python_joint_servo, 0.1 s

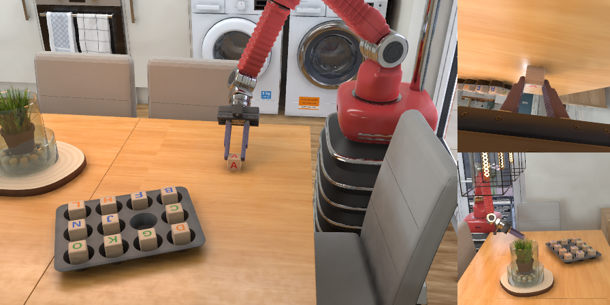R joints 67 42 112 92 51 -147, 444 -470 38, 83 1 -55, -1 100 0, 39. Camera 1772 -320 816, -86 -11 -50, -12 99 -1
arm.servo_j([1.177, 0.727, 1.948, 1.612, 0.883, -2.571])
arm.gripper.move(0.039)

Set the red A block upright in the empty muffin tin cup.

arm.servo_j([1.177, 0.705, 1.952, 1.597, 0.882, -2.548])
arm.gripper.move(0.000)
